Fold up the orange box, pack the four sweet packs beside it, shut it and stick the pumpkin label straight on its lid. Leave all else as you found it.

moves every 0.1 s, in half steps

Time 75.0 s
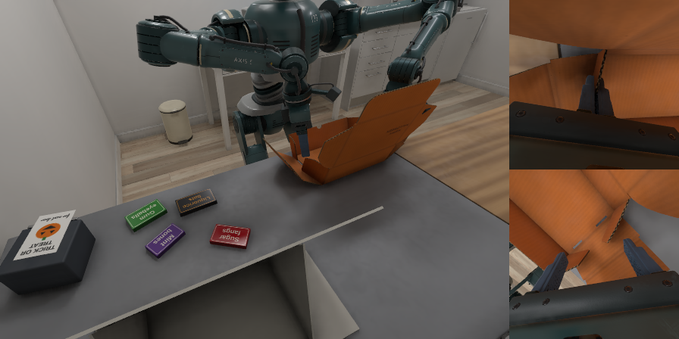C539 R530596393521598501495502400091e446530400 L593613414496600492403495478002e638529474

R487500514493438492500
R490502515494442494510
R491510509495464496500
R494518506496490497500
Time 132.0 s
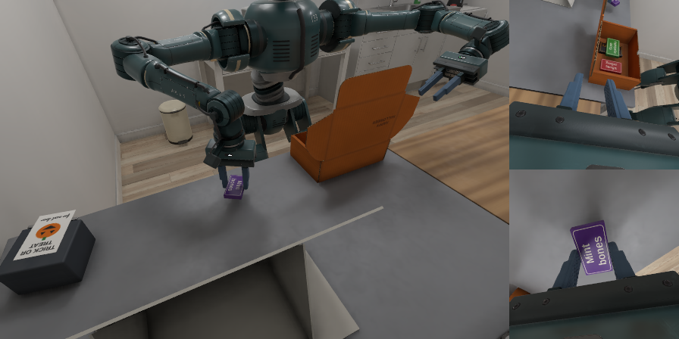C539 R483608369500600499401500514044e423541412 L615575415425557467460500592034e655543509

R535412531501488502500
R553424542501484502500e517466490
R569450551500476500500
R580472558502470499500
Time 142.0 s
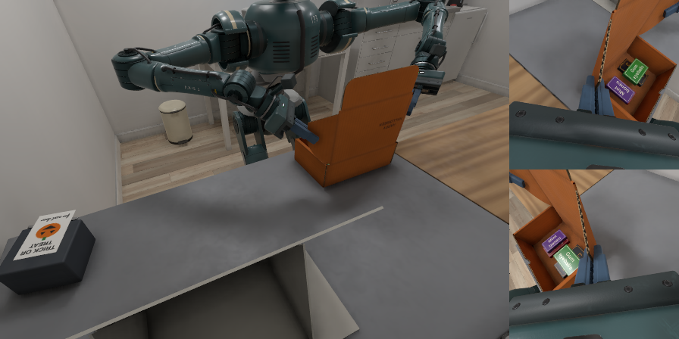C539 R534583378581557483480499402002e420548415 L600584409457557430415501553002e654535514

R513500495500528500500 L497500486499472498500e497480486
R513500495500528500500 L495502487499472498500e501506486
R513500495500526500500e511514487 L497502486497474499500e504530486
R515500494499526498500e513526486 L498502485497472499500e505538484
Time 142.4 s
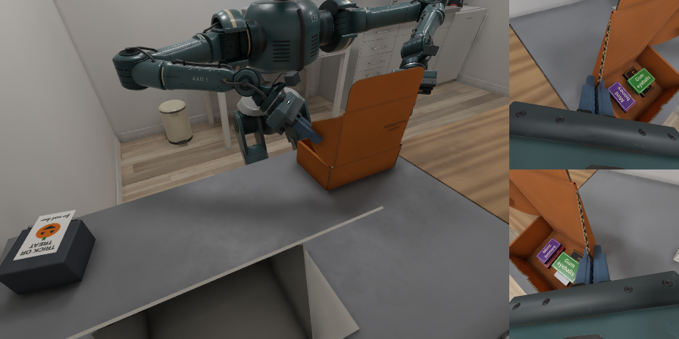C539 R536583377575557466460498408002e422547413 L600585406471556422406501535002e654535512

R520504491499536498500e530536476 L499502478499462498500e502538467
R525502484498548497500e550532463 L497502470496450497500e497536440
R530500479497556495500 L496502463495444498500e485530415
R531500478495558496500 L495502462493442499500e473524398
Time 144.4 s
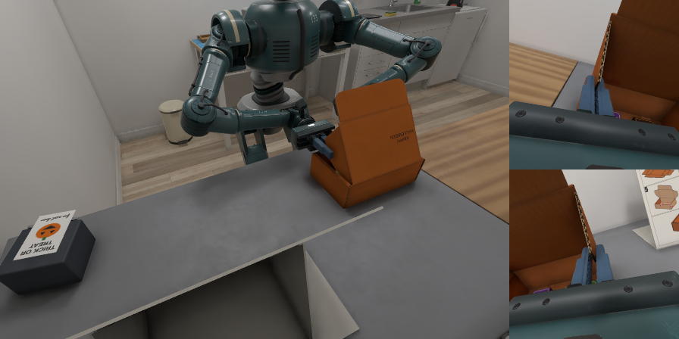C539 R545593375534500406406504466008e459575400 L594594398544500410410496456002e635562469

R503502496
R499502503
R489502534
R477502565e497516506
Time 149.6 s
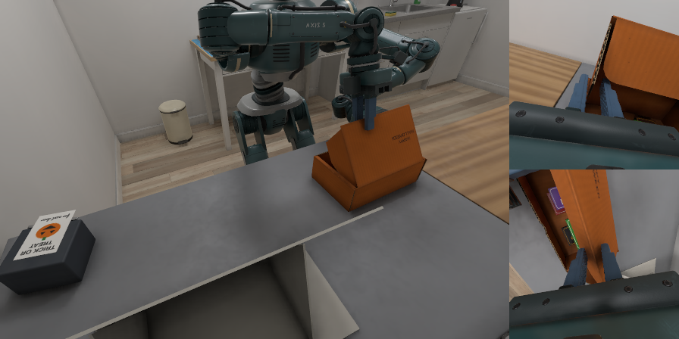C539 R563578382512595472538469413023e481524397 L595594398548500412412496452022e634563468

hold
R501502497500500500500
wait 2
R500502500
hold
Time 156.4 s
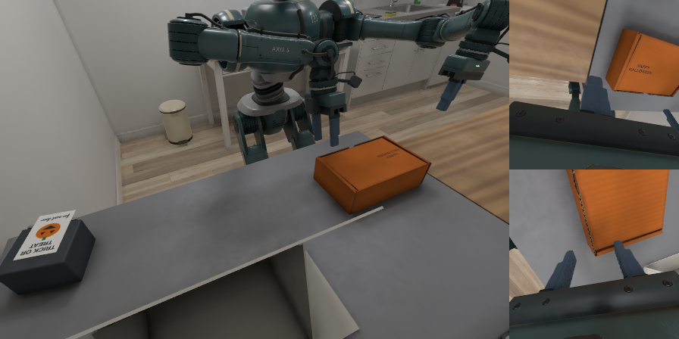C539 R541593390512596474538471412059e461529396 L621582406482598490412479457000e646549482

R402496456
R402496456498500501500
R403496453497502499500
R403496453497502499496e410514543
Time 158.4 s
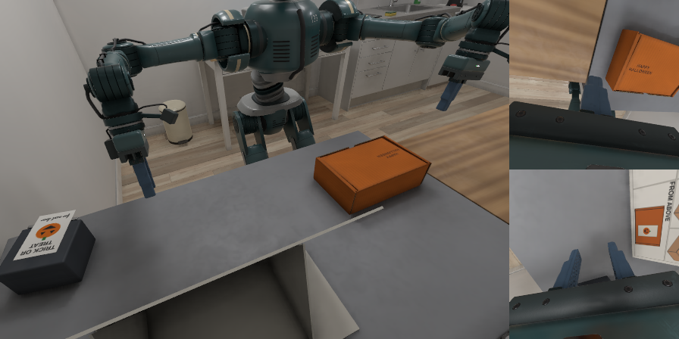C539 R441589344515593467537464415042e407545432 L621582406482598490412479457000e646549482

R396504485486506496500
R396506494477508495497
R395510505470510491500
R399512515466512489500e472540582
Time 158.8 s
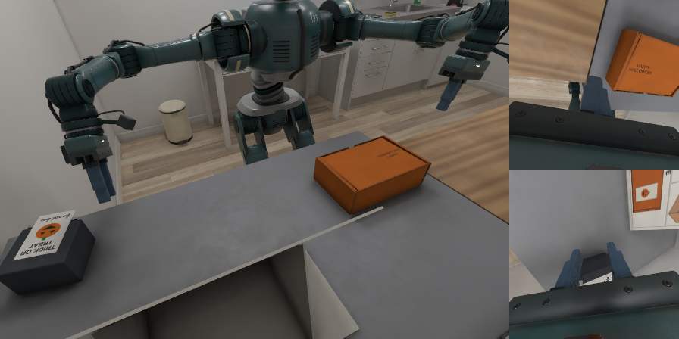C539 R416590342517586453531450419039e402548442 L621582406482598490412479457000e646549482

R401512523466512489500e477548586
R403514526466512489500e485550579
R402514529466512489500e492546576
R404514528466512489500e498548563
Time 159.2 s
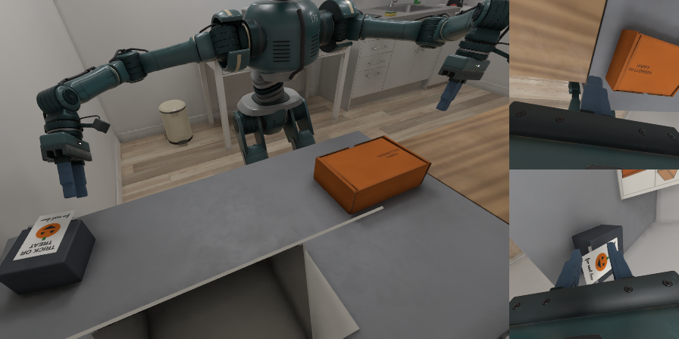C539 R395593347518571432519429432039e398558458 L621582406482598490412479457000e646549482

R415512524470510491500e502544545
R433510519478508494500e506536531
R463504511487504498500
hold
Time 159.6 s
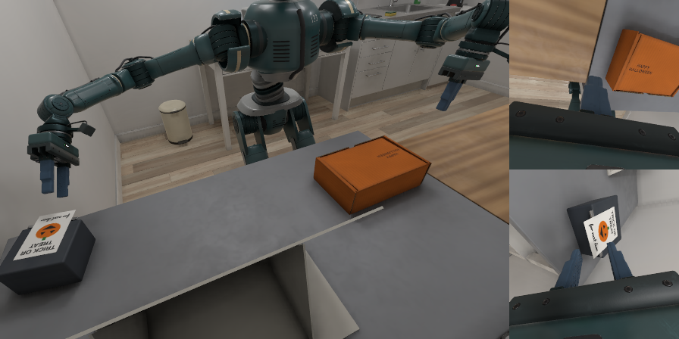C539 R381596351517557420512418444039e399566465 L621581406482598490412479457000e646549482

R500500500
hold
R501504497
R502520487
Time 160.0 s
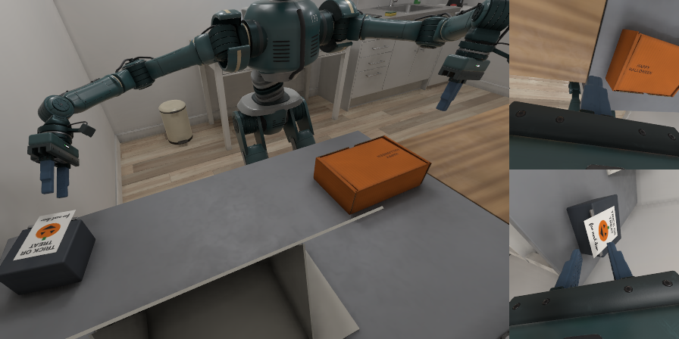C539 R381596351517557420512418444039e399566465 L621582406482598490412479457000e646549482

R505536477502502499491
R507534471
R506518469499500498486
R504508470
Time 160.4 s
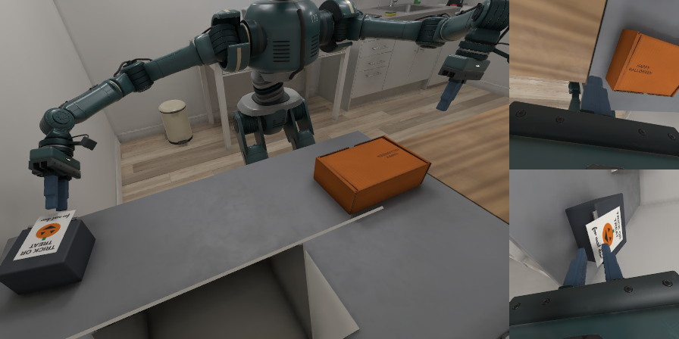C539 R382602345517557420511418444024e399566460 L621582406482598490412479457000e646549482

R505506472500500500500
R504504482
hold
hold
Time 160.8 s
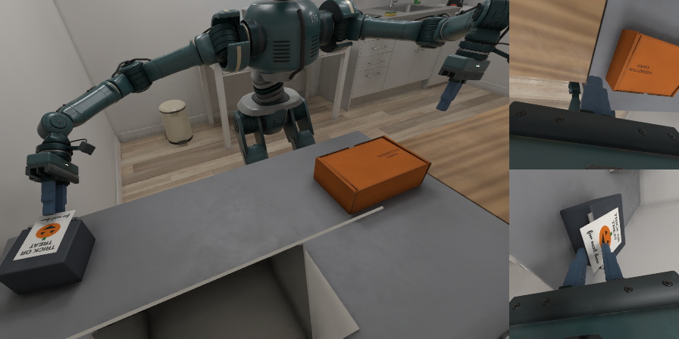C539 R383603342517557420511418444024e400565456 L621582406482598490412479457000e646549482

R500500500500500500488
hold
hold
hold
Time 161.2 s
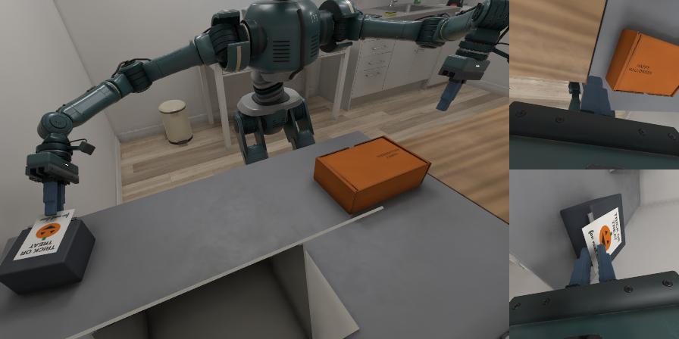C539 R383603342517557420511418444012e400565456 L621582406482598490412479457000e646549482

R500500500500500500488
hold
hold
R500514504
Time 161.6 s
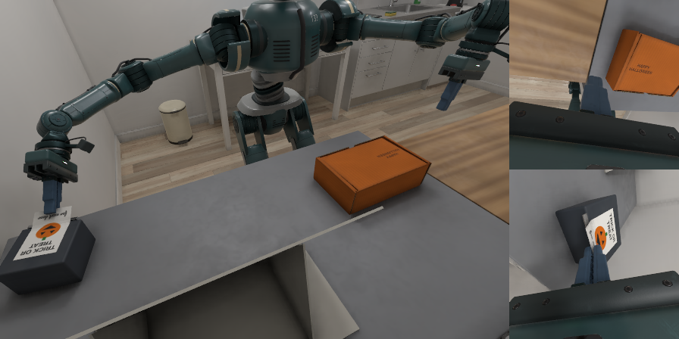C539 R383601341517556419511417446001e400565456 L621582406482598490412479457000e646549482

R500516504
hold
R500514504
R500508504
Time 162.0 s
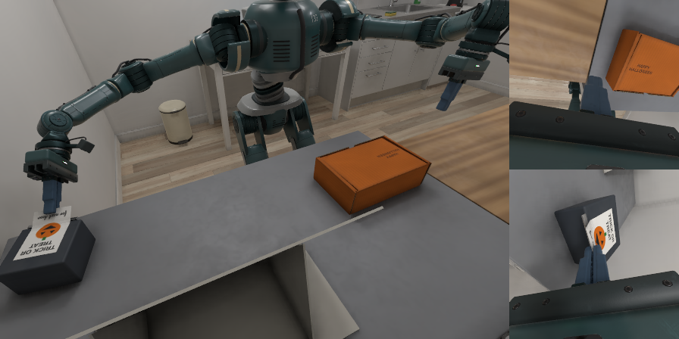C539 R383600341517555418511416446001e400565456 L621582406482598490412479457000e646549482

R500498504
R501488506508500502500
R501472506510500501500
R501454502510500501500
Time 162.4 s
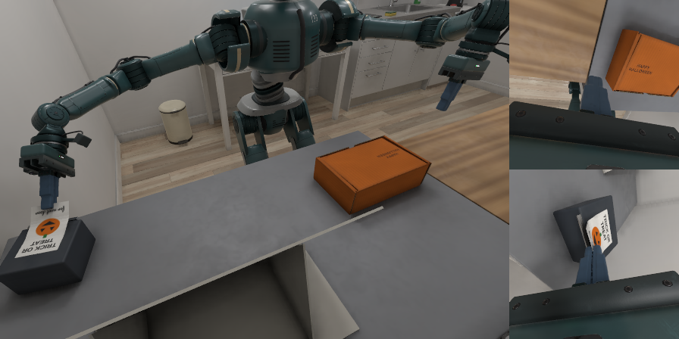C539 R383596342516559421511419443000e399563456 L621581406482598490412479457000e646549482

R502448495510500501500
R502446495511500503500
R500444496511500503500
R501446497510500501500
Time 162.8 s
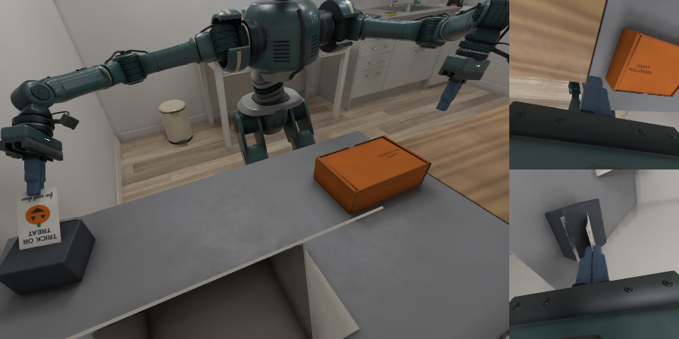C539 R383584341515565425513424437000e399557453 L621582406482598490412479457000e646549482

R503452496507500501500
R501470497505500502500
hold
hold
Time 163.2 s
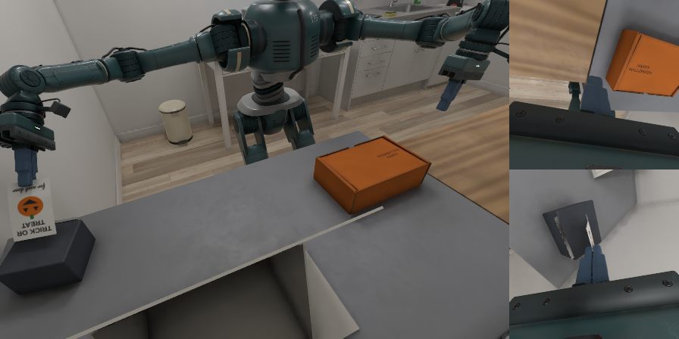C539 R383579341515567427513426434000e399555450 L621582406482598490412479457000e646549482

hold
R545498507497498499500
R590498514497496499500e493520533
R610498517497494499500e495522532
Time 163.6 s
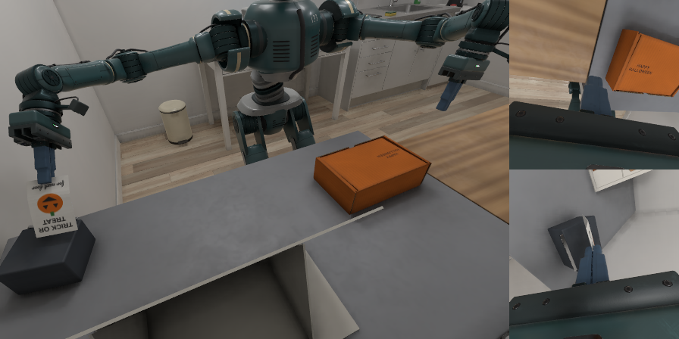C539 R392579342516566427514425435000e399557454 L621582406482598490412479457000e646549482

R610498517499494498500
R610498517499494498500
R611498519499494498500
R611498519499494498500
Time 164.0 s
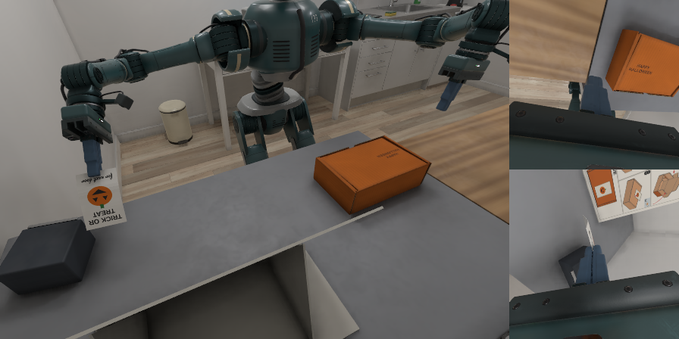C539 R418578346519565427516424437000e398558458 L621582406482598490412479457000e646549482

R610500517499494498500e501500497
R610500517499494498500e501498490
R610498517497494499500e501492486
R611498519498494501500e502488478
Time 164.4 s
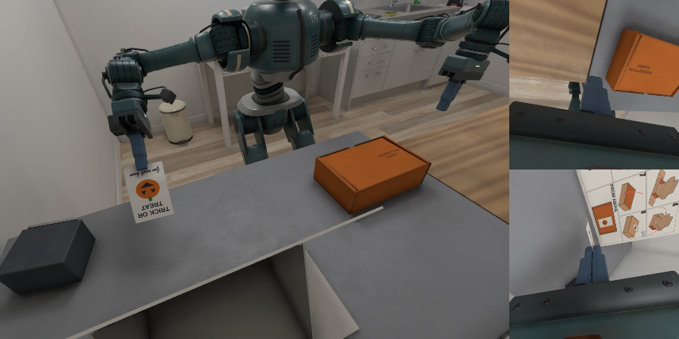C539 R441578349522564427518423438000e398557457 L621582406482598490412479457000e646549482

R610498517500494500500e505488468
R610498517499494498500
R610498517499494498500
R609498520499494498500
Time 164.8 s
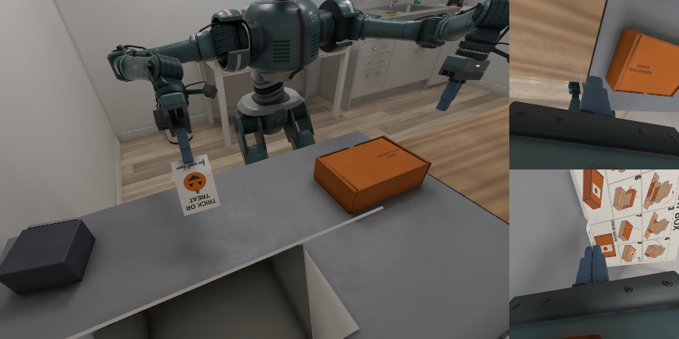C539 R465577352526564427521423440000e400553448 L621582406482598490412479457000e646549482

R608498518499494498500
R608498518497494499500
R610498517
R610498517500494500500
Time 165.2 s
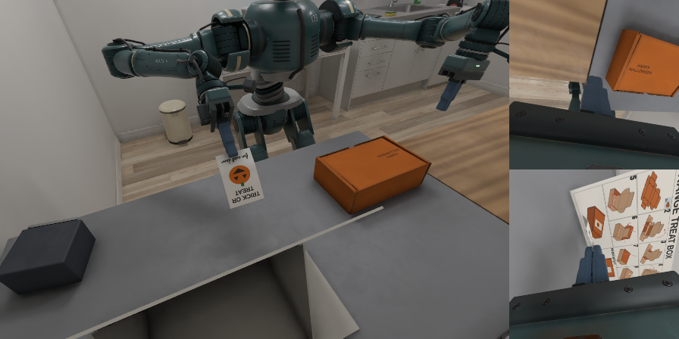C539 R488576356528562427522422442000e405546434 L621582406482598490412479457000e646549482

R610498517499494498500
R606500519499494498500e560462423
R607502523499494498500e568458425
R607502528497494499500
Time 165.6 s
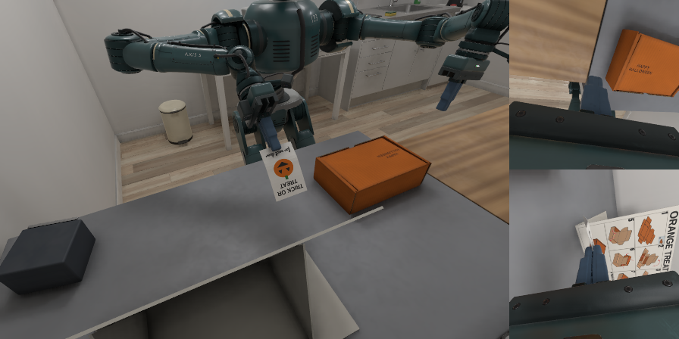C539 R511576360532562428524421443000e418538417 L621582406482598490412479457000e646549482

R607504532495496498500
R604508536491498496500
R602508540486500492500e600488440
R599512546484500493500
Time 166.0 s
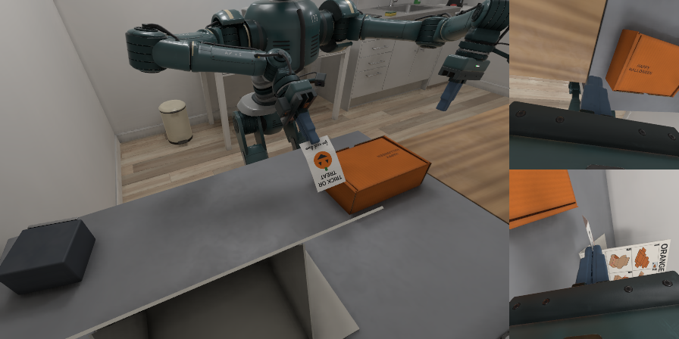C539 R533578368534555424522416450000e438534403 L621582406482598490412479457000e646549482

R598512549484500493500 L494502497
R596514550484498493500 L469510476
R596514550484498493500e629514472 L443520454501502502500
R593514549484500493500e629516481 L427524442
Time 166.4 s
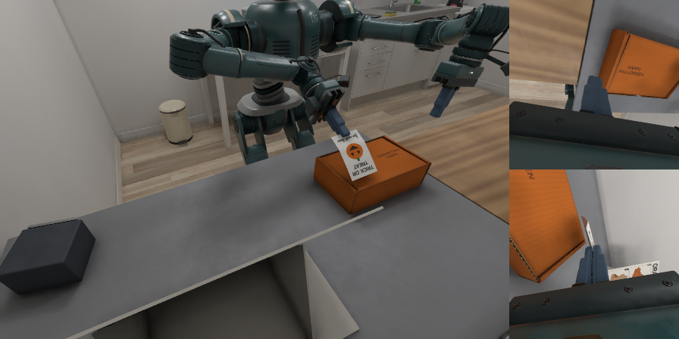C539 R553581378537544418518410460000e463536395 L613584399481598491412479458000e643550477

R590518546486500492500e621522492 L426524440500502500500
R564530538490500494500 L427524442
R533542527495500498500 L425524443500502500500
R510546517 L424524441500502500500
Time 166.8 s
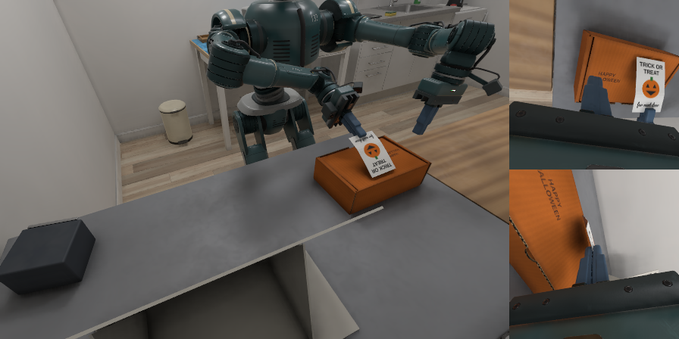C539 R565588385538538416515407466000e484542394 L598589387481598492411479459000e632551464

R501544513 L427524442
R497540511 L439520452500502500500
R494534510 L454516462
R497520506 L475508480
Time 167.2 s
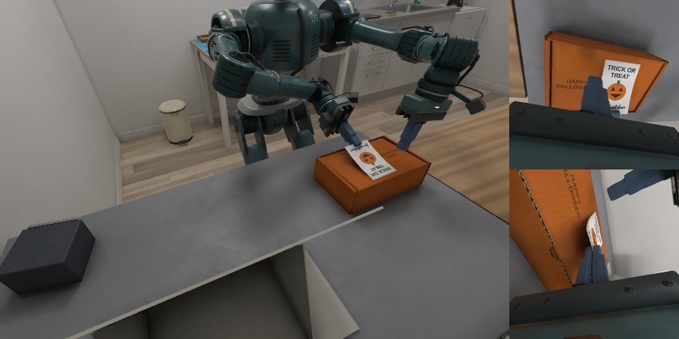C539 R564596388538538416515407466000e486547394 L586593378481598492411479459000e620551454

L492502493
R500500500
hold
hold
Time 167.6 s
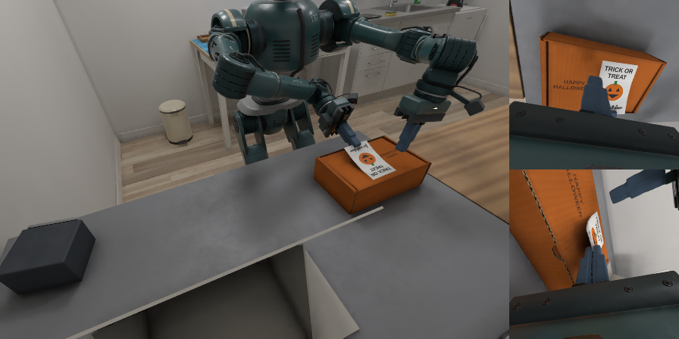C539 R564596388538538416515407466000e486548394 L585593378481598492411479459000e618552453

hold
L465514483
L436526467499500498500
L433532466
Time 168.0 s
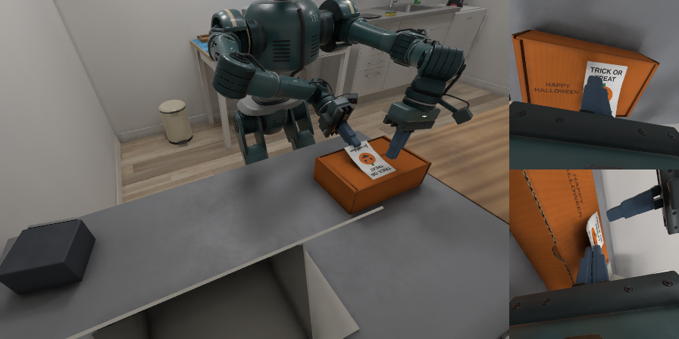C539 R564596388538538416516407466000e486548394 L579596374481598492411479460000e613552450

L455528477
L477526488498500501500e479506491
L490526494e495506498
Re503496501 L499526498
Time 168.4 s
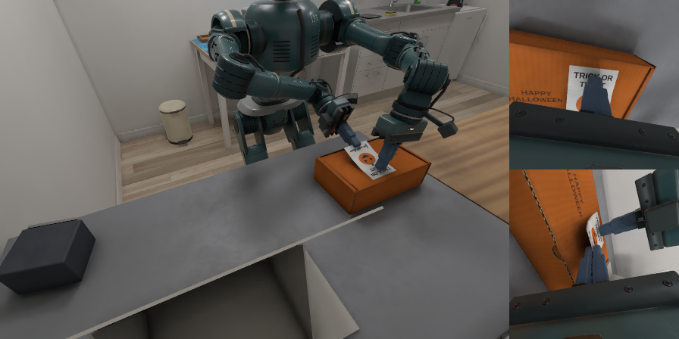C539 R564596388538538416515407466000e486548394 L572603371481598491411479460000e607554447

R500500500499500498514 L500526500
R500498500 L500516500
R498496505500500500500 L500516500
R490488519
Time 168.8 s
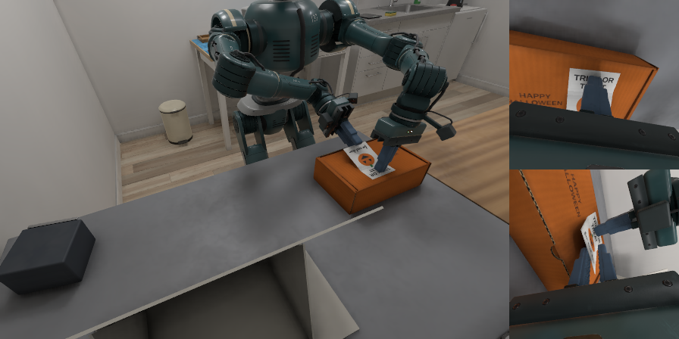C539 R564595388538537415515407466014e486547394 L572603371481598491411479460000e607554447

R479482537503500501510
R462478526513500507500
R446480505526500513515e433464494 L500512500
R432482485535500517500e405454498 L499498503
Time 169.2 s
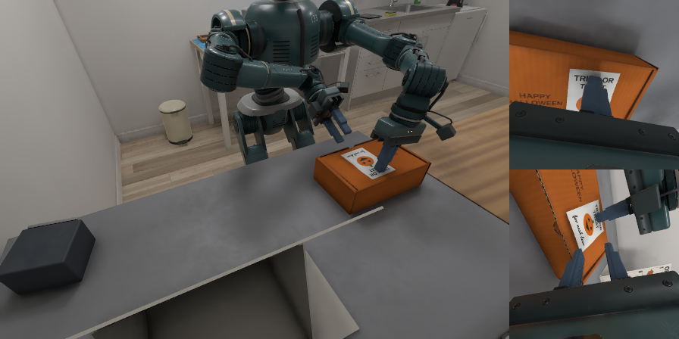C539 R555591392536549421520413455037e480544394 L572603371481598491411479460000e607555447

R426484474540500519518e387456506 L496482509
R424482469543500520500 L487480530
R425482468542500518515 L479490548
R425480459536500516500 L482506542
